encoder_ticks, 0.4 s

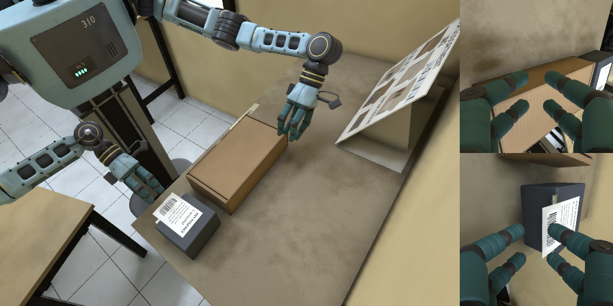R joints 41 55 -90 141 -9 -83 89, 392 -134 90, 76 5 -65, 65 3 76, 23, tips 18 -20 131, 19 20 131, -19 20 131, -19 -20 131. L joints 55 27 -29 51 78 -95 97, 591 215 130, -2 -62 -79, 1 -79 62, 15, tips 19 16 131, 19 -16 131, -19 -16 131, -19 16 131. Torso joints 700. Base. Camera 839 -195 659, -50 39 -78, 75 65 -16
2514,2678,1022,3650,1945,1107,3060,23,18,-20,131,19,20,131,-19,20,131,-19,-20,131,2676,2355,1714,2624,2932,962,3157,15,19,16,131,19,-16,131,-19,-16,131,-19,16,131,700,0,0,2048

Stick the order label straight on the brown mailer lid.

2528,2659,1043,3587,1972,1151,3048,13,18,-15,131,19,15,131,-19,16,131,-19,-14,131,2676,2356,1714,2624,2932,962,3157,16,19,16,131,19,-16,131,-19,-16,131,-19,16,131,700,0,0,2048
